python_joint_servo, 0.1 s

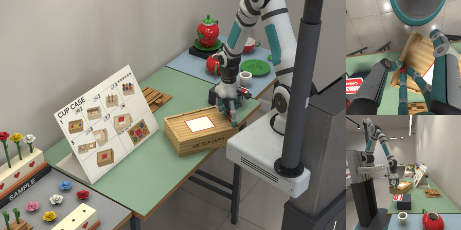R joints 19 30 125 -2 25 -55, 448 -139 101, -2 -1 -100, 79 61 -2, 12, tips 0 -15 147, 90 -29 145, 8 10 146, -8 10 145, -89 -29 145. Torso joints 753. Base. Camera -714 1315 1435, 58 -57 -59, -70 -71 -1
arm.servo_j([0.338, 0.528, 2.186, -0.031, 0.442, -0.962])
arm.gripper.move(0.012)
arm.move_thumb(0.000, -0.015, 0.147)
arm.move_index(0.090, -0.029, 0.145)
arm.move_middle(0.008, 0.010, 0.146)
arm.move_ring(-0.008, 0.010, 0.145)
arm.move_little(-0.089, -0.029, 0.145)
torso.move(0.753)
base.move(0.000, 0.000, 0.000)

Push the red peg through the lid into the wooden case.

arm.servo_j([0.339, 0.508, 2.190, -0.029, 0.458, -0.963])
arm.gripper.move(0.014)
arm.move_thumb(0.000, -0.017, 0.146)
arm.move_index(0.090, -0.029, 0.144)
arm.move_middle(0.010, 0.013, 0.145)
arm.move_ring(-0.010, 0.013, 0.145)
